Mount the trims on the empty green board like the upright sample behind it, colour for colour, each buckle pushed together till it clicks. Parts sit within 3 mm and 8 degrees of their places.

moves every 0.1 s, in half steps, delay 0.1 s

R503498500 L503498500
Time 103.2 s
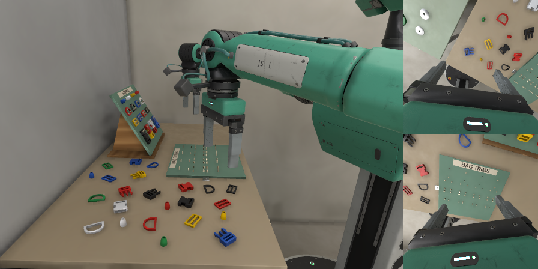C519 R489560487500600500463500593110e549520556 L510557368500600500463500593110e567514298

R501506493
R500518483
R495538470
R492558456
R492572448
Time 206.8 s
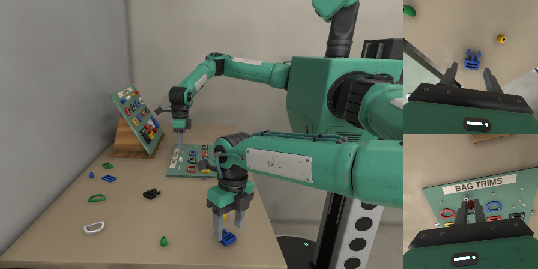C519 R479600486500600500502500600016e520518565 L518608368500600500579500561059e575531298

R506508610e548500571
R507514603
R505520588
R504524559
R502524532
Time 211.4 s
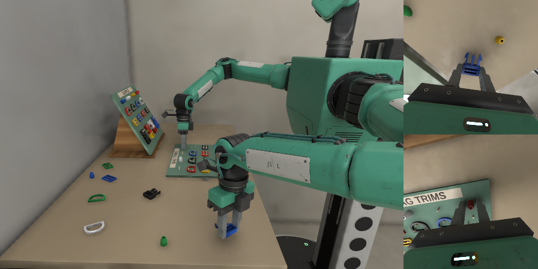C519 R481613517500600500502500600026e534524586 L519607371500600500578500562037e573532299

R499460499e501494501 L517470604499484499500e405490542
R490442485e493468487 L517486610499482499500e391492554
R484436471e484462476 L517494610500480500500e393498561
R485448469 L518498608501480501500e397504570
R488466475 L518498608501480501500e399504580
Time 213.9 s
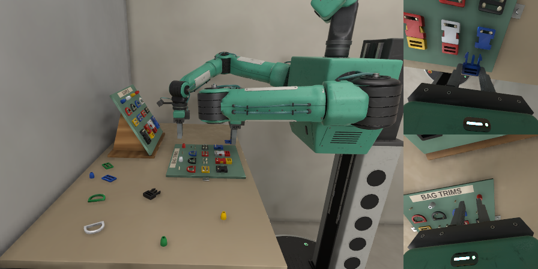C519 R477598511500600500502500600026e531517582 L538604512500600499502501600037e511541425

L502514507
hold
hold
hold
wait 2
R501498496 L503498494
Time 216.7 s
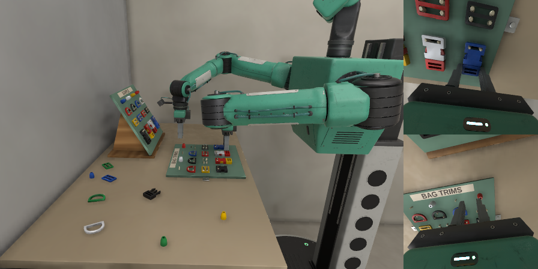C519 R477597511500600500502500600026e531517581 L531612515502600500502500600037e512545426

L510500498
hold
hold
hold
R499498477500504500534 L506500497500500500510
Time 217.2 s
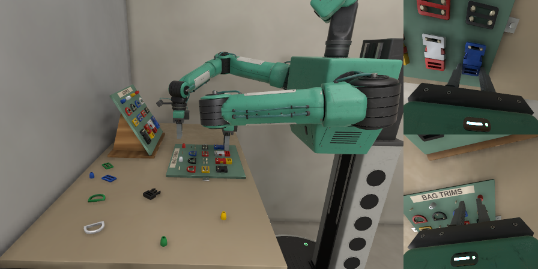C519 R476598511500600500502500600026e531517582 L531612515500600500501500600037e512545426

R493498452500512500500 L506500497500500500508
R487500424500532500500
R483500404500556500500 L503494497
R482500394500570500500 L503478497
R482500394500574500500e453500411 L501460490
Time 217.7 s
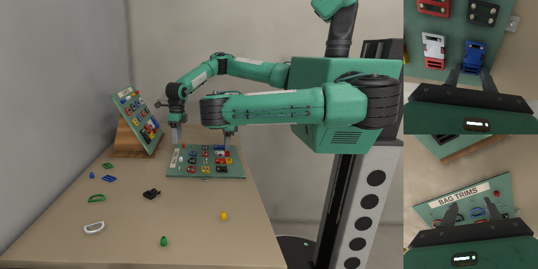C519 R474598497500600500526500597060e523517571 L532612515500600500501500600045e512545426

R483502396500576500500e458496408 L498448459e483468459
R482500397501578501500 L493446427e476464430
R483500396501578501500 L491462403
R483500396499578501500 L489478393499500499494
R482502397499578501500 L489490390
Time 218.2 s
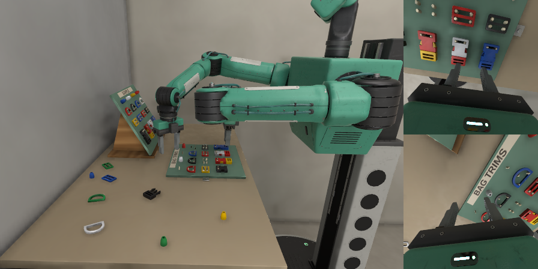C519 R468599469500600501582499557060e512517546 L530601502499600500501500600045e507538413

R482502397500576500500 L490494391
R482502397500576500500 L490498391e499494391
R483502399499578501500 L487498391e504490385
R482506400500578503500 L487500391e511492384
R483512401500574500500 L489500390e520498381
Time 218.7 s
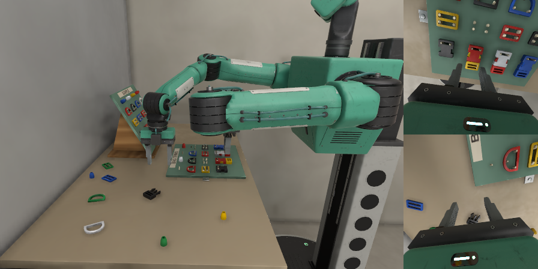C519 R463600442501600500599499488060e508519519 L527600473500600500501500600039e506536384

R484520407499564501500 L489498393e527496385
R487528418499550501500 L489498393e535496385
R492530445500528503500 L489498393499502499500e544494384
R497528475500510503500 L489498393e552492384
R500516494 L489498396500500500500e561494390
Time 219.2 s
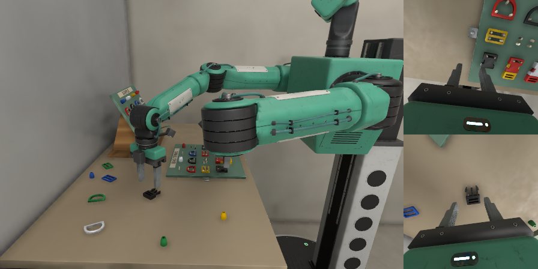C519 R458606419501600500581500441060e511528492 L523600443500600500502500600039e514535353

R501504501 L488498397e568492394
L487500394e577494396
R501496501500500500500 L489502393e583496405
R503498503 L490506394e586494413
L489510396
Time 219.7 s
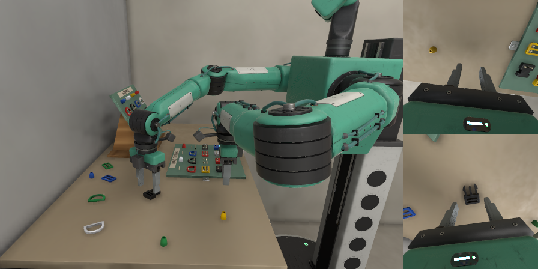C519 R458608418500600500580500440060e512529490 L520600414500600501502499600039e534533324

L489516404
L491524420
L494528448
L498528473
L501516493
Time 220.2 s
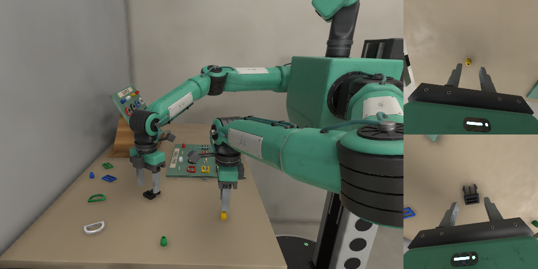C519 R458608418500600500580500440060e512530491 L517606391500600500502500600039e554534308

L501504501
L500498503500500500500
hold
hold
hold
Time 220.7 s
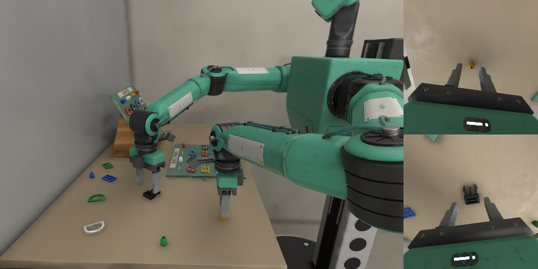C519 R458608418500600500580500440060e512530491 L517608390500600500502500600039e554535308

hold
R502498504 L502496504
L502496507
R502498504
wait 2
R504510498
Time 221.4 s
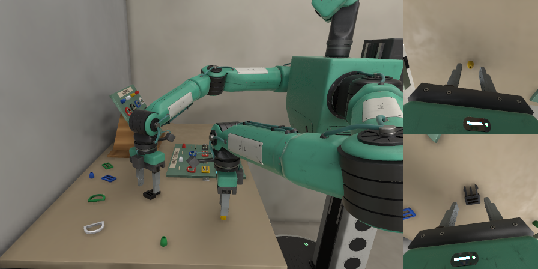C519 R458608418500600500580500440060e512530491 L517608390500600500502500600039e554535308

R506522494
R506526494
R504522498
R503514503
R502506504
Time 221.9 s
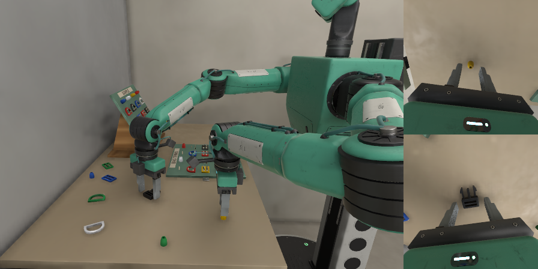C519 R458614417500600500580500440060e512533489 L517608390500600500502500600039e554535308

R503502503
hold
hold
R501498501500500500460
R501498501500500500460
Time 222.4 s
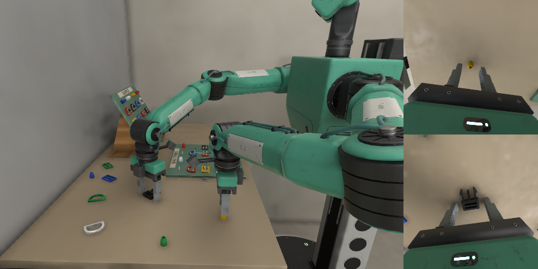C519 R458615417500600500580500440060e512534489 L517608390500600500502500600039e554535308

R503498503500500500460
R503496503500500500463
hold
hold
hold
R504478501
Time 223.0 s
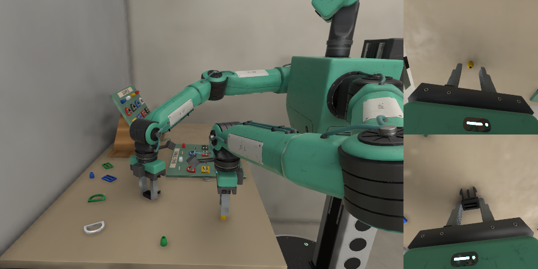C519 R458615417500600501580500440037e512534489 L517608390500600500502500600039e554535308

R509458505499498501500
R530440518499488501500
R555438533500474500500 L503498503
R573450542501452499500
R583468546500434497500
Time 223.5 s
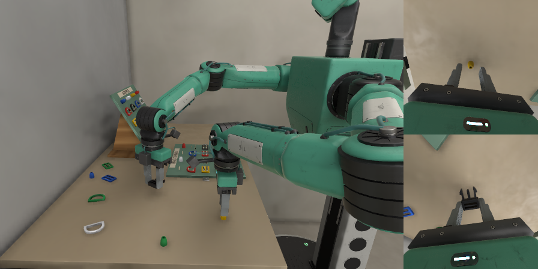C519 R464604420499600500585501448037e510524498 L517608390500600500502500600039e554535308

R587484547500428497500
R586492549501426499500e497478564
R587498547500426500500e500480558
R587498547500426500500
R587500547501426499500
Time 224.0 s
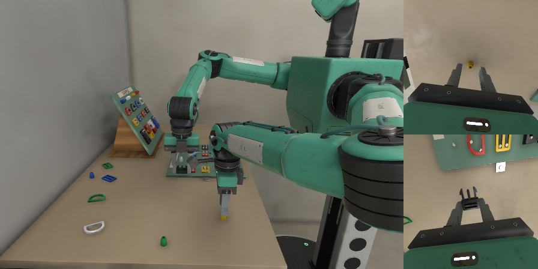C519 R486600432499600500600501509037e509515517 L517608390500600500502500600039e554535308

R586500549501426499500
R586500549501426499500
R586500549501426499500
R587500547501426499500e507490537
R586502546501426499500
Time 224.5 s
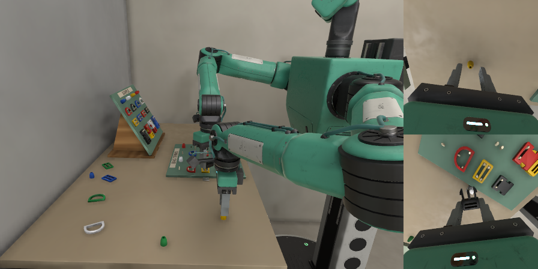C519 R509600444499600500571501570037e510513531 L517608390500600500502500600039e554535308

R585506547500426500500
R585510547499428499500
R579516545500440497500
R569524538501456499500
R547528526500474500500e499510501
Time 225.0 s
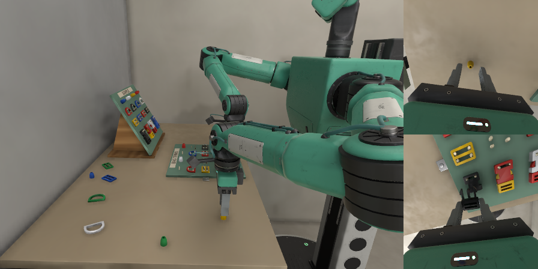C519 R531602456500600499514501599037e512512540 L517608390500600500502500600039e554535308

R526526514500490500500
R511516505
hold
hold
hold
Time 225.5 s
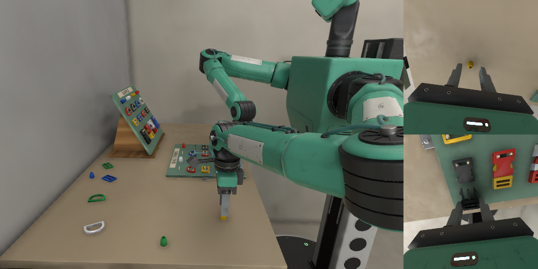C519 R537608459500600500502500600037e511514539 L517608390500600500502500600039e554535308

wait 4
R500512500 L501512501
R500524500 L501526501
R500524500 L501528501
R500516500 L503522500
R496508502 L503514500
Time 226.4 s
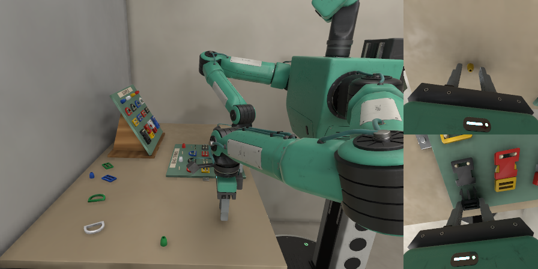C519 R537612459500600500502500600037e510517539 L517612390500600500502500600039e553536308

R490502502 L503508503500500500461
R479502502
R470502502 L501500501
R468502502
R468500502
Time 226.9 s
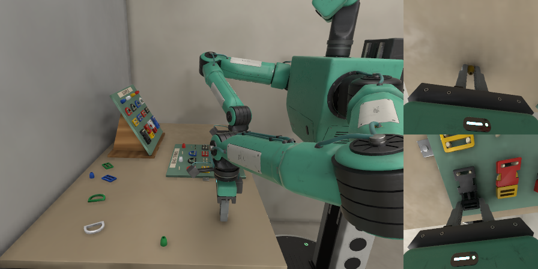C519 R533612459500600500502500600038e511518540 L517615390500600500502500600016e553537309

R470500502
R470500502
R470500502
R475500501
R489500500
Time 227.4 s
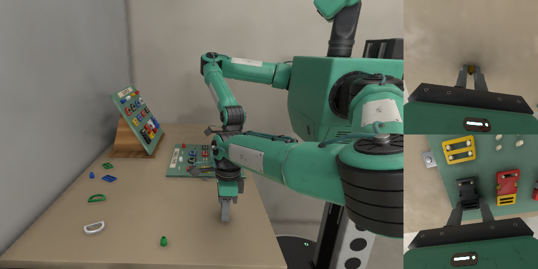C519 R530612459503600500502500600038e511518542 L518614390500600500502500600016e553537309

R504500501
R507500501
hold
hold
hold
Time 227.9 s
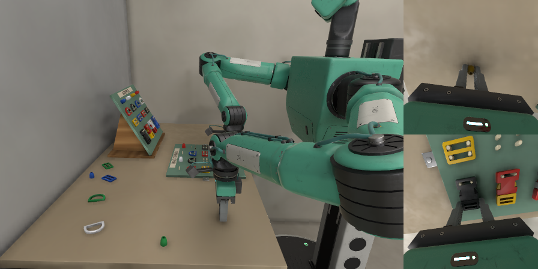C519 R530612459500600500502500600037e511518541 L517615390500600500502500600016e553537309

R493500502
R480500500
R472500501e502496504
R465502502e501494501 Le496496502
R463502501
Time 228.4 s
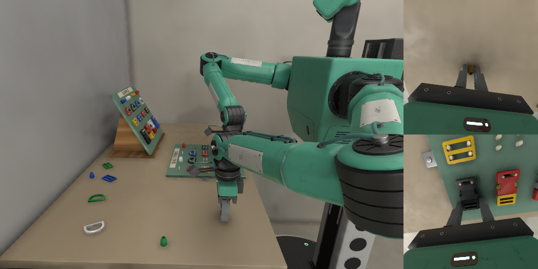C519 R530612459503600500501500600038e511518541 L518615390500600500502500600016e553537309

R468502502
R487500502
R507500501
R510500501
hold
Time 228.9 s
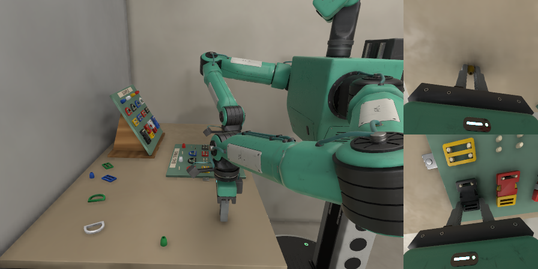C519 R529612459502600500502500600038e511518541 L517615390500600500502500600016e553537309

hold
hold
R507502501500500500510
hold
hold
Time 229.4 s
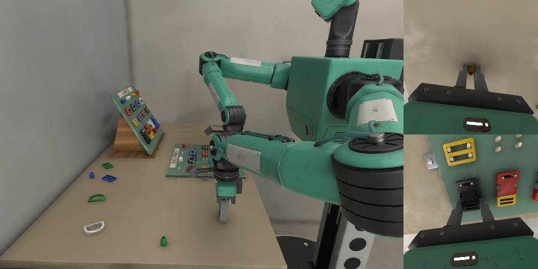C519 R529613459500600500502500600045e511517541 L517615390500600500502500600016e553537309

hold
R503494503
R503484503
R504476501
R507474501
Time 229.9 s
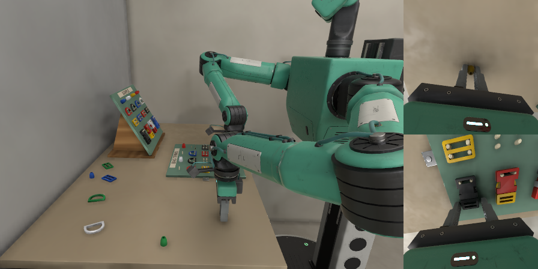C519 R530611459500600500502500600047e511517541 L517615390500600500502500600016e553537309

R513480501
R521488501
R527496501500500500466
R528500502
R521506501
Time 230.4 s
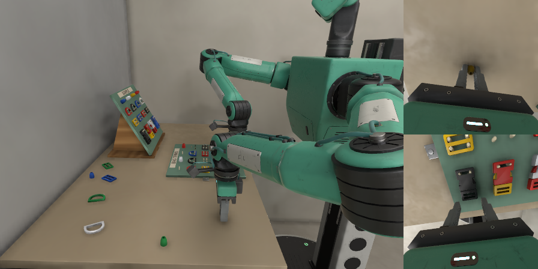C519 R534607459500600500502500600042e511514540 L517615390500600500502500600016e553537309

R513514501
R504518501
R501520501
R496514502
R486506503500502500500e500498506
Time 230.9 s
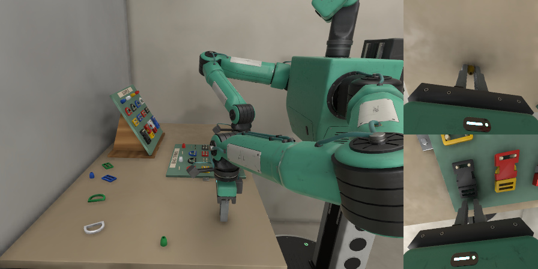C519 R537612459500600500502500600013e510518539 L517615390500600500502500600016e553537309

R476500502
R475498501
R466498501
R459498500
R456498500
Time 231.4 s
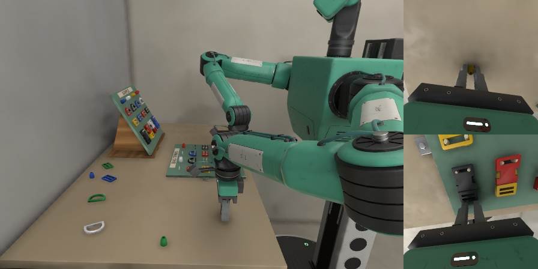C519 R535612459503600500502499600013e511518540 L518614390500600500502500600016e553537309

hold
R465498499
R479500499
R492500500
R503498500
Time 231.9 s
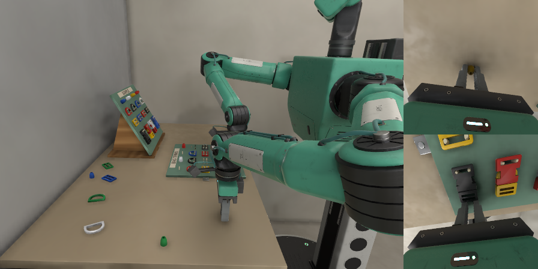C519 R535612459504600500502499600013e511518540 L518615390500600500502500600016e553537309

R508494500499500507534
R510484498
R503476500
R492476503
R480484503
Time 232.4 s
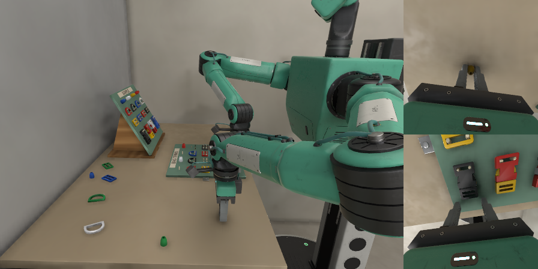C519 R535609459500600500503500600047e511515540 L517615390500600500502500600016e553537309

R473494502
R476504502
R486512503e500504500
R496518502
R500518500
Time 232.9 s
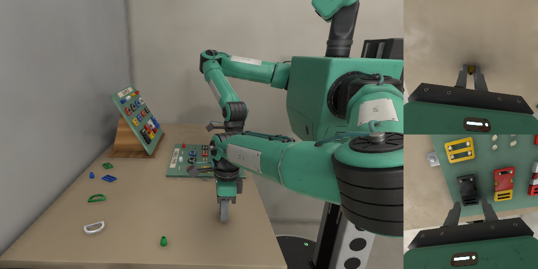C519 R530609459501600500503500600047e511515541 L517615390500600500502500600016e553537309

R501514501
hold
hold
R501498501500500500460
R501498501500500500460
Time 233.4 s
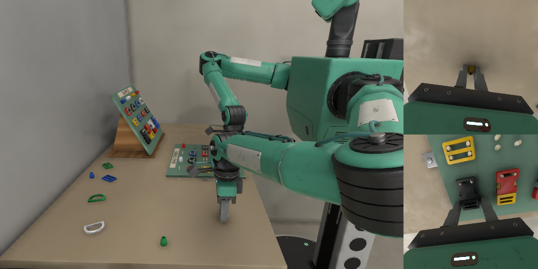C519 R530612459500600500503500600047e511517541 L517615390500600500502500600016e553537309

R501498501500500500462
hold
hold
R504500501
R507500501
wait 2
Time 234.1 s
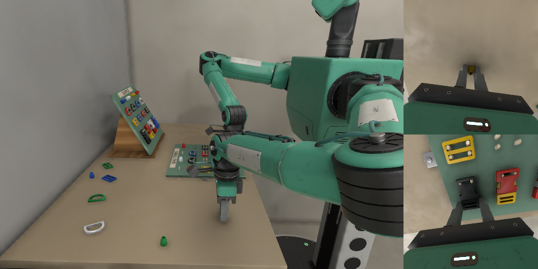C519 R530612459500600500503500600038e511517541 L517615390500600500502500600016e553537309

R504498501500500500510 L500478503
R504498501500500500508 L497456509
L484438532
R503496503 L466436556
R501482501 L450450579e415478563
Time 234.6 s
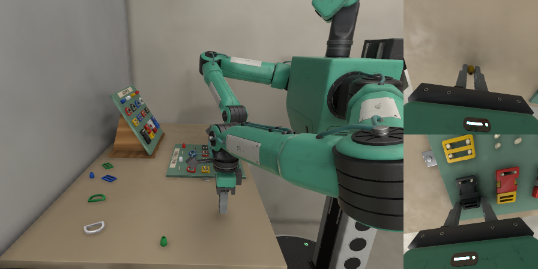C519 R530612459500600500503500600046e511517540 L516607393500600500502500600016e551534310

R504464501 L444472591
R517446497 L441486593
R531438494 L441492593
R532450492 L446496595
R525468494 L447498599500500503500e433502591
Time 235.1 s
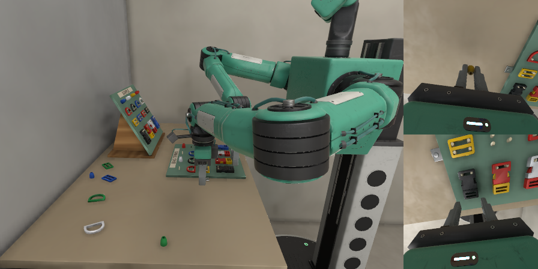C519 R533602458500600500503500600046e512511541 L500600415501600500502500600016e529532329

R516486498 L450500602e437498598
R506494500 L457498603
L464498604
L470498607
L477498608
